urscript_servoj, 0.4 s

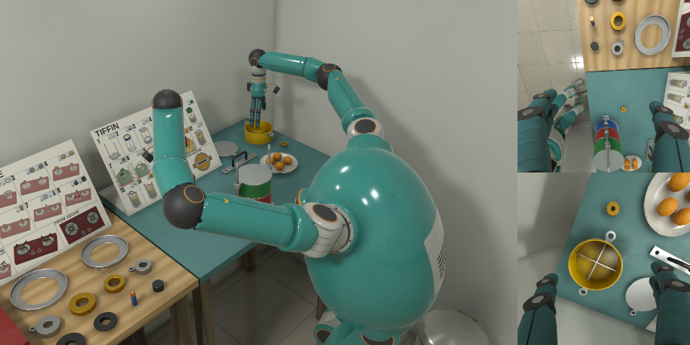R joints 105 80 -90 54 107 -90 -104, 551 -535 976, -2 0 -100, -17 98 0, 126, tips 0 -76 146, 12 74 147, -12 74 147. L joints 127 71 -74 96 -64 105 32, 464 203 1149, 1 0 -100, 90 -43 1, 126, tips 0 75 146, 12 -74 147, -12 -74 147. Torso joints 438. Base. Camera -191 1120 1945, 34 -75 -57, -91 -41 0
servoj([1.8293, 1.3989, -1.5699, 0.9402, 1.8597, -1.5635, -1.8225]) # right
rq_move(0) # right
set_thumb([0.000, -0.076, 0.146]) # right
set_index([0.012, 0.074, 0.147]) # right
set_middle([-0.012, 0.074, 0.147]) # right
servoj([2.2119, 1.2414, -1.2992, 1.6760, -1.1239, 1.8325, 0.5508]) # left
rq_move(0) # left
set_thumb([0.000, 0.075, 0.146]) # left
set_index([0.012, -0.074, 0.147]) # left
set_middle([-0.012, -0.074, 0.147]) # left
set_torso([0.438])
set_base([0.000, 0.000, 0.0000])

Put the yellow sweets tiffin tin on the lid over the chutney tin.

servoj([1.7849, 1.3572, -1.6082, 0.8586, 1.8905, -1.4979, -2.0017]) # right
set_thumb([0.000, -0.075, 0.146]) # right
servoj([2.2140, 1.2416, -1.2982, 1.6750, -1.1228, 1.8346, 0.5509]) # left
set_thumb([0.000, 0.075, 0.145]) # left
set_index([0.012, -0.073, 0.147]) # left
set_base([0.000, 0.000, -0.0001])
